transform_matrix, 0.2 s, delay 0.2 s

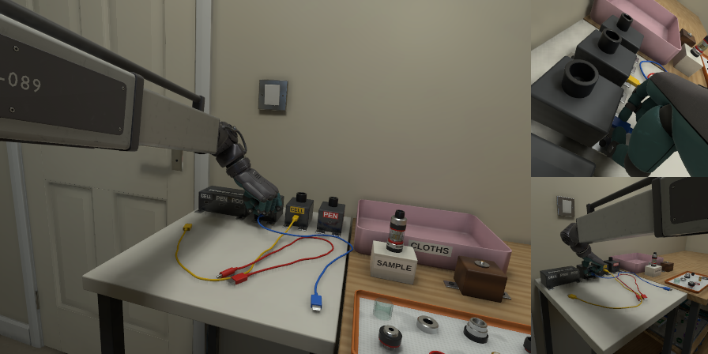R 797 -153 18, 16 0 -99, -15 -99 -2, 0, tips 16 36 104, 19 58 102, 7 33 70, -8 28 64, -17 31 57. Base. Camera 36 -300 302, 96 18 -22, 20 -98 6
matrix: 0.976 -0.146 0.161 0.797 -0.147 -0.989 0.000 -0.153 0.159 -0.023 -0.987 0.018; gripper: 0.000; thumb: 0.016 0.036 0.104; index: 0.019 0.058 0.102; middle: 0.007 0.033 0.070; ring: -0.008 0.028 0.064; little: -0.017 0.031 0.057
base: 0.000 0.000 0.000

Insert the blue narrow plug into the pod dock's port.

matrix: 0.978 -0.138 0.157 0.803 -0.145 -0.989 0.037 -0.153 0.150 -0.059 -0.987 0.017; thumb: 0.022 0.053 0.095; index: 0.022 0.044 0.093; ring: -0.008 0.029 0.064; little: -0.016 0.031 0.058
